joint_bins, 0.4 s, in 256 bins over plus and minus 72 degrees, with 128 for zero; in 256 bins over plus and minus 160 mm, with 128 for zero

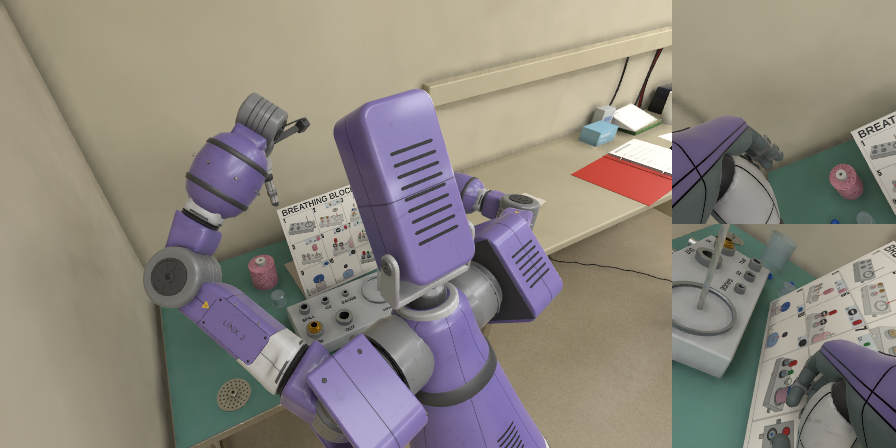R joints 66 72 -47 83 110 -68 -63, 467 -382 90, -2 0 -100, 47 88 -1, 16, tips 17 25 107, 17 69 107, 6 43 74, -10 40 66. L joints 131 21 -58 91 73 -115 61, 486 50 480, 0 0 -100, -100 0 0, 96, tips 15 12 123, 21 -106 124, 4 -106 125, -13 -107 122. Torso joints 470. Base. Camera -171 349 910, 63 -48 -61, -64 -76 -7

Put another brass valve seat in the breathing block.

136 121 126 85 132 98 79 45 128 128 128 128 128 128 128 128 128 128 128 128 128 128 128 128 128 128 128 255 128 128 128 128 128 128 128 128 128 128 128 128 129 128 128 128
